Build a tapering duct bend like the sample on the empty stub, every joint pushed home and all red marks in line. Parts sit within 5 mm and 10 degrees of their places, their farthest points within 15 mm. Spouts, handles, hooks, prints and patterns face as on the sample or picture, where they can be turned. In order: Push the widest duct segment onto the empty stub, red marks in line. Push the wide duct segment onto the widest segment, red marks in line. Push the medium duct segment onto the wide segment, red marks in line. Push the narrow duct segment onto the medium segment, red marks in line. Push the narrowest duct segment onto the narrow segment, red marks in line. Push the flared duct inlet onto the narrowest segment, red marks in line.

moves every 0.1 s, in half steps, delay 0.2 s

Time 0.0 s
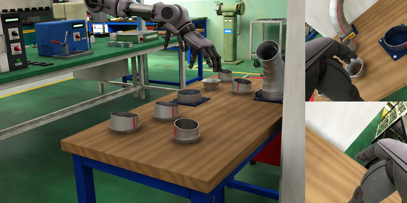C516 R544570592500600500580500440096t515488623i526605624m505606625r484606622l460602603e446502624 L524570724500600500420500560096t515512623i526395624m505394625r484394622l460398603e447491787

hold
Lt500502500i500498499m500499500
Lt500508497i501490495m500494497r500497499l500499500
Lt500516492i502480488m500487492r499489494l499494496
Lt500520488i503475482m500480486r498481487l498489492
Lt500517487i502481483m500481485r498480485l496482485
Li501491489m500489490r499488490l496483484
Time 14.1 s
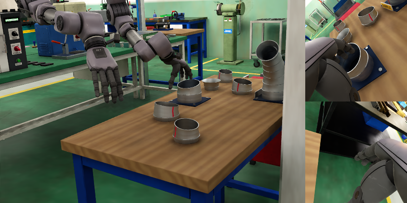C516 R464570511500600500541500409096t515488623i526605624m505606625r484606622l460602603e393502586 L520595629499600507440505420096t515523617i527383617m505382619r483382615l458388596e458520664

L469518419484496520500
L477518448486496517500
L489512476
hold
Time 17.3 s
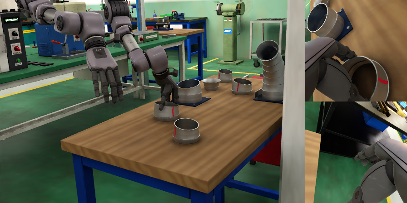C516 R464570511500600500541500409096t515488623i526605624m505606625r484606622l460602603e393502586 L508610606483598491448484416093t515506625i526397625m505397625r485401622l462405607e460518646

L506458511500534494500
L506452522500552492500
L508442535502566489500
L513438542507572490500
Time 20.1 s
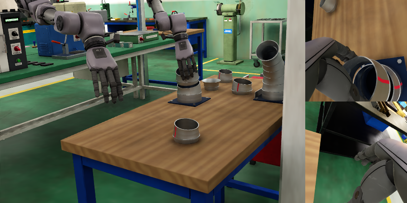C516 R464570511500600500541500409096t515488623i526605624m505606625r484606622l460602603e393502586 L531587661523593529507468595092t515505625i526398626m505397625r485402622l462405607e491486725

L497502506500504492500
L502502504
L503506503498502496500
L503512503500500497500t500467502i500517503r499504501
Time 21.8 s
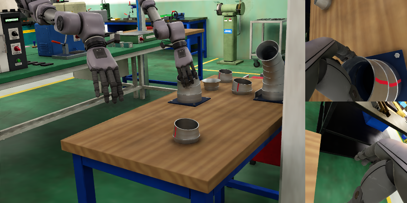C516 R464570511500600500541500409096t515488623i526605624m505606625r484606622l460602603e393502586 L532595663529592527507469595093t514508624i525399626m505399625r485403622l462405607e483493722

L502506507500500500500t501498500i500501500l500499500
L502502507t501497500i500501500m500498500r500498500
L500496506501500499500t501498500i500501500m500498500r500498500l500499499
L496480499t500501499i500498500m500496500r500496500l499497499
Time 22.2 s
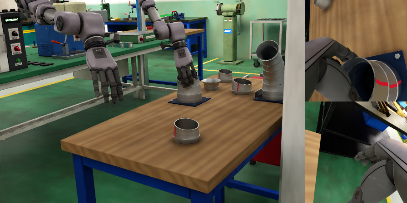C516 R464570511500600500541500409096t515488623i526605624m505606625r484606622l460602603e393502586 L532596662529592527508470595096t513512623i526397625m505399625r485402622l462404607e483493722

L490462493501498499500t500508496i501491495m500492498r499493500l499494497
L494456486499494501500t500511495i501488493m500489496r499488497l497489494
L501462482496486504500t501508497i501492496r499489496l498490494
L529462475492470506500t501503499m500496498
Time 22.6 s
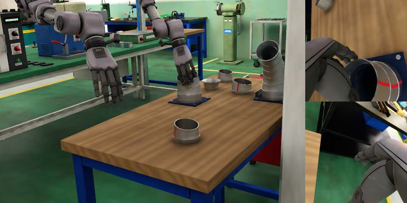C516 R464570511500600500541500409096t515488623i526605624m505606625r484606622l460602603e393502586 L531592662530591528507469595096t514513621i526395624m505394624r484398622l462404606e484491724

L553460476489454509500t501500500
L579456486490442510500t500499501
L586458504493440510500
L573466516496450507500
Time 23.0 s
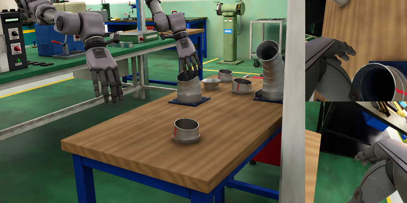C516 R464570511500600500541500409096t515488623i526605624m505606625r484606622l460602603e393502586 L537583657518594528485475596096t515521618i527387620m505386621r483387618l460397603e495484724

L546478518499464504500
L519490512500482503500
hold
L500500500
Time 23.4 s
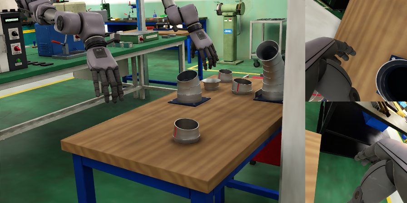C516 R464570511500600500541500409096t515488623i526605624m505606625r484606622l460602603e393502586 L549576660504595530457475587096t515520619i527387620m505386621r483387618l460397603e505475723

hold
B499501500
B496506498
B490516495
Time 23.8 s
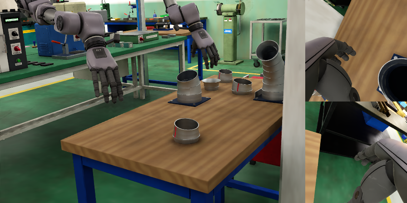C516 R464570511500600500541500409096t515488623i526605624m505606625r484606622l460602603e393502586 L550576660504595530456475586096t515520619i527387620m505386621r483387618l460397603e505475723

B483528490
B477539487
B472548484
B468555482
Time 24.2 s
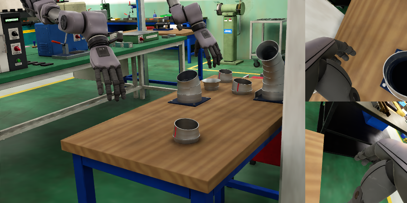C516 R467570519500600500539500408096t515488623i526605624m505606625r484606622l460602603e398502596 L556576665505595530458475587096t515520619i527387620m505386621r483387618l460397603e513475730

B467556481
B466557481
B467555481
B472548484
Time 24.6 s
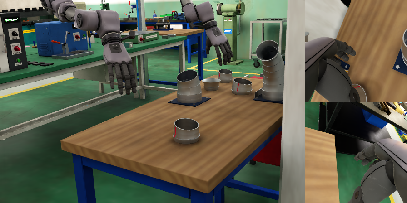C516 R475570537500600500534500406096t515488623i526605624m505606625r484606622l460602603e411502617 L572576679506595529463475589096t515520619i527387620m505386621r483387618l460397603e533475745

B476540486
B482529490
B489518493
hold
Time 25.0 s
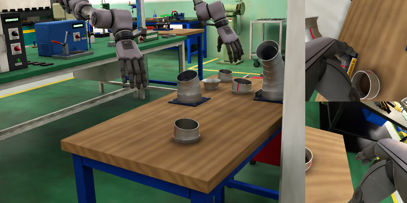C516 R482570551500600500530500405096t515488623i526605624m505606625r484606622l460602603e421502634 L585576689508595529467475591096t515520619i527387620m505386621r483387618l460397603e548475756

hold
hold
hold
hold
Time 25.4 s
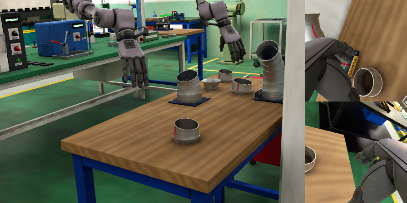C516 R482570551500600500530500405096t515488623i526605624m505606625r484606622l460602603e422502635 L586576689508595529467475591096t515520619i527387620m505386621r483387618l460397603e550475757

hold
L510514498496488502500
L524532498492476503500
L544556494487460507500
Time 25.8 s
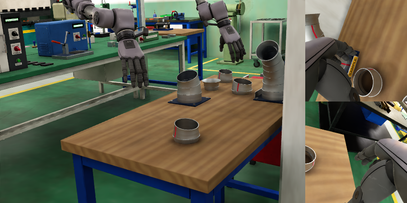C516 R483570552500600500530500405096t515488623i526605624m505606625r484606622l460602603e422502635 L587577689507596528465476590096t515520619i527387620m505386621r483387618l460397603e549476757

L562572490486448509500
L569576485486442509500
L565572484487444507500
L546556489490456507500
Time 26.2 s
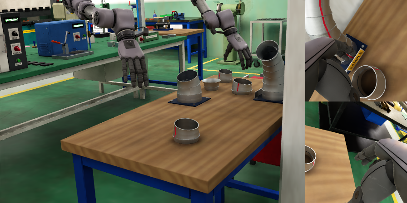C516 R483570552500600500530500405096t515488623i526605624m505606625r484606622l460602603e422502635 L597590687492598519438480576096t515520619i527387620m505386621r483387618l460397603e542492747

L528538493495468506500
L514520500499484501500
hold
hold
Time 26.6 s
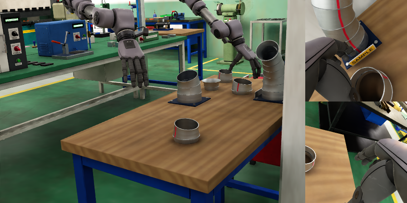C516 R483570552500600500530500405096t515488623i526605624m505606625r484606622l460602603e422502635 L603599685484598512423480560096t515520619i527387620m505386621r483387618l460397603e540500736

hold
hold
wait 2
L500498500
hold
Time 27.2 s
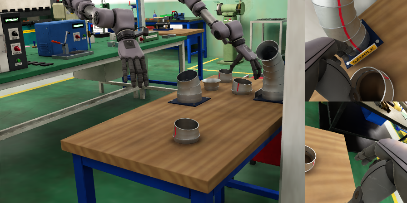C516 R483570552500600500530500405096t515488623i526605624m505606625r484606622l460602603e422502635 L603599685485598512423481560096t515520619i527387620m505386621r483387618l460397603e540500736

hold
hold
L496526502500498500500t500494503i500504502m500503502r500504502l501504502
L493550504t500491504i499508504m500507504r501507504
L490562505t500489505i499510505m500510504r501510503
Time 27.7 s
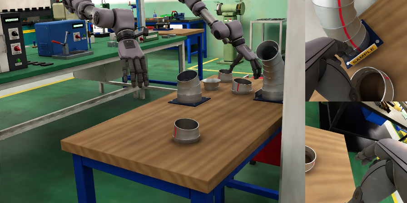C516 R483570552500600500530500405096t515488623i526605624m505606625r484606622l460602603e422502635 L603599685485598512423481560096t515520619i527387620m505386621r483387618l460397603e539501735

L495550506t500495502i500504502m500505502r500505502
L497528503t500498501i500503501m500504501r500504501
L496512502t500499500i500504500m500504500r500503500
Lt500497501i500499500
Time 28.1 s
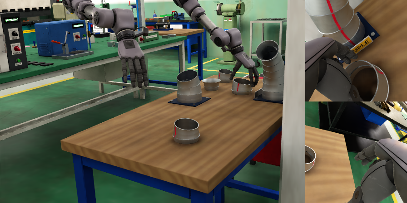C516 R483570552500600500530500405096t515488623i526605624m505606625r484606622l460602603e422502635 L602610686485598512422481560096t515510624i526397625m505395625r484396622l462404606e536506726

Lt500494502i500499500m500500501r500504500l500499500
Lt500486504i500502501m500501501
Lt501475503i499510502m500505500
Lt501464502i499517503m500509500
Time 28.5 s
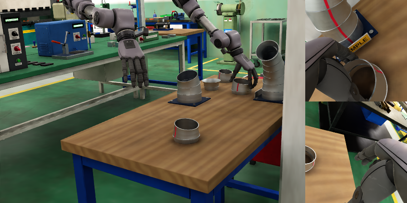C516 R483570552500600500530500405096t515488623i526605624m505606625r484606622l460602603e422502635 L602611686485598512422481560094t515507625i525399626m505397626r484400622l462404606e536506726

Li499518503
Lt502466500i499520503m500507501r500501500l500501500
Lt504467500i499519503
Lm500507500r500501500
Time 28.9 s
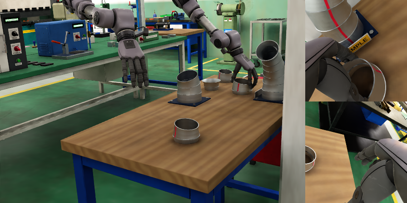C516 R483570552500600500530500405096t515488623i526605624m505606625r484606622l460602603e422502635 L602610686485598511422481560086t513502626i525400626m505401626r485401622l462404606e536506726

hold
L500496500
L499476499501504501500
L496450493503510500500
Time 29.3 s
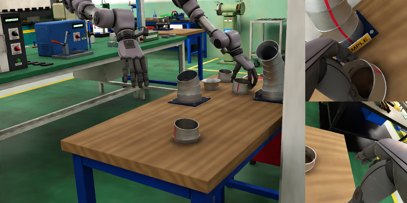C516 R483570552500600500530500405096t515488623i526605624m505606625r484606622l460602603e422502635 L602610686485598511422482560085t514502625i525401626m505402626r485402622l462405606e536506726

L480420481506526497500i499515502m500508500
L461396463505544494500t503470499m500511500r500501500l500500501
L439394454510554495500t500483496i500505499m500505500r500504500l501502501
L423404447513558495500t502468485i498526491m500529497r501507500l501505503
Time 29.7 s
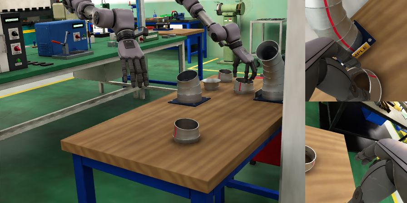C516 R483570552500600500530500405096t515488623i526605624m505606625r484606622l460602603e422502635 L598596682490598516433482572042t517472626i523421629m505409626r485403622l462404606e539499741

L423422450514550497500t498499500i498526496m500502500r500502500l499494497
L454460473510528498500t498509503m500497499r500503500l499495498
Lt498514505i499505500m500494500r500505500l499497499
Lt499502502i500503500m500505500l501503501
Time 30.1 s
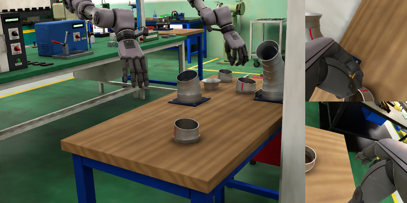C516 R483570552500600500530500405096t515488623i526605624m505606625r484606622l460602603e422502635 L585580674501597526458477588014t516462623i521447626m505418625r485407622l462404606e542492748

L500500500500500500500t500499500m500505500r500505500
Lt500497500m500505500r500505500l500501501
Lt500496500m500505500r500505500l500502501
Lt500498500m500505500r500505500l501505502
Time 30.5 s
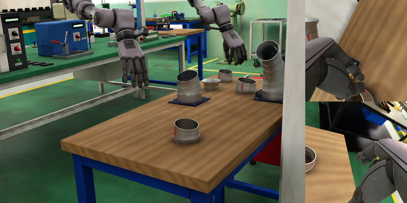C516 R483570552500600500530500405096t515488623i526605624m505606625r484606622l460602603e422502635 L585580674501596526458476588013t515464624i521449626m505422625r486415622l462406607e542492748

Lt500497500m500505500r500505500l501503501
Lt500496500m500505500r500505500l501504501
Lm500505500r500505500l501504500
Lt500496500m500505500r500505500l501503500
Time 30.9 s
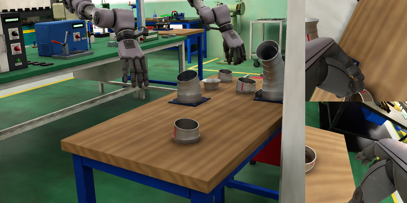C516 R483570552500600500530500405096t515488623i526605624m505606625r484606622l460602603e422502635 L585580674501596526458476588007t515461625i521449626m505429625r486421622l464413610e542492748

L504504504500496500500t500505500i501493500m500511500r502518500l505522500
L517516514497488503500t500509499i501491500m500506500r501514500l503516499
L535530524495476506500t500512500i501487500m500499500r500505499l502510497
L561546538492466509500t500512500i501487500m500492500r499494500l500498498
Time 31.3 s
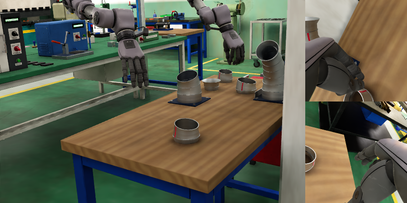C516 R483570552500600500530500405096t515488623i526605624m505606625r484606622l460602603e422502635 L585581675500596526457476587005t515462625i521446626m505438626r488434622l467430612e542492748

L578556546490458507500t500511500i501488500m500490500r499490500l498493499
L588558547490456505500t500511500i501489500m500489500r499490500l498490500
L582554541492456500500t500511500i501489500m500489500r499490500l498490500
L565544531493464499500t500511500i501489500m500489500r499490500l498489500
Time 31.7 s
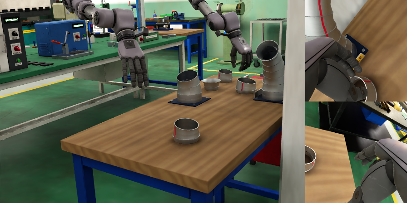C516 R483570552500600500530500405096t515488623i526605624m505606625r484606622l460602603e422502635 L600592683488598518435478573035t515478625i523428626m505428625r487427622l467428609e543495742

L540530519496476499500t500511500i501489500m500490500r499489500l498492500
L522516509t500511500i501490500m500490500r499489500l498493500
L509504503500496500500t500511500i501490500m500489500r499489500l499493500
Lt500511500i501490500m500489500r499490500l498493499
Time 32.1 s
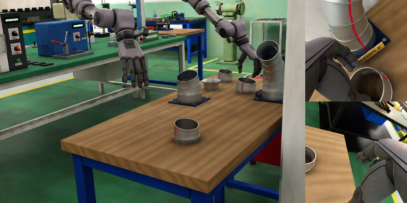C516 R483570552500600500530500405096t515488623i526605624m505606625r484606622l460602603e422502635 L609599688485598512422481560063t515492625i524414626m505414626r486413622l464415609e543499733

Lt500511499i501489499m500489499r499490500l498492497
Lt500511499i501490499m500489500r499491500l498490496
Lt500511498i501490498m500489499r499491499l498489495
Lt500510496i501491496m500490497r499489497l497487493
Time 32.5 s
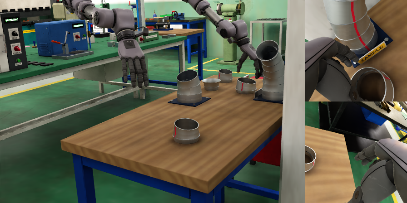C516 R483570552500600500530500405096t515488623i526605624m505606625r484606622l460602603e422502635 L610599688484598512422481560092t515506624i525399625m505399625r484400622l462406607e543499733

Lt500509496i501493496m500492497r499491497l498493496
Ll499496497
Ll499497498
Li500499500l500498498
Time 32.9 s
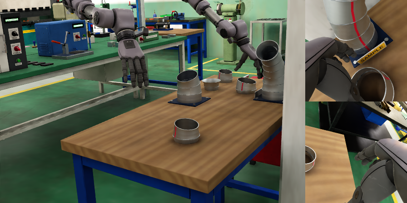C516 R483570552500600500530500405096t515488623i526605624m505606625r484606622l460602603e422502635 L610599688484598512422481560096t514518620i526390621m505388622r483389619l460395601e543499733

hold
Lt501499500
hold
hold
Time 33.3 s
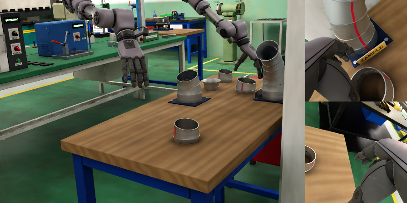C516 R483570552500600500530500405096t515488623i526605624m505606625r484606622l460602603e422502635 L610599688484598512422481560096t515519620i527389621m505388622r483388619l459393599e543499733

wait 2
L500508500501490499500t500496502i500504502m500504502r500504502l501503502
L497518500503480497500t500493503i499508504m500507503r501507503l501506504
L493534502504476496500t500491504i499506503m500505503r500505502l502507505
L492546506504480496500t500497501i499505502m500505501r500504501l501503502
L493548504t500498501i500504501m500505500r500505500l500502501
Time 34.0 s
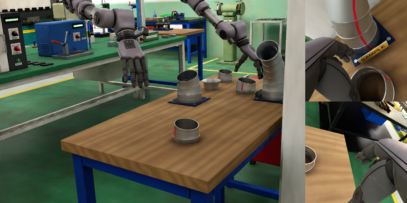C516 R483570552500600500530500405096t515488623i526605624m505606625r484606622l460602603e422502635 L609601688485598512417481553096t515513622i526394624m505393625r484393621l460397602e540502730

L493542504501496499500i500503501l500501501
L497524503t500499501l500500501
Lt500498501
L501502501500500500500t500495501i500498499m500501500r500503500l501503501
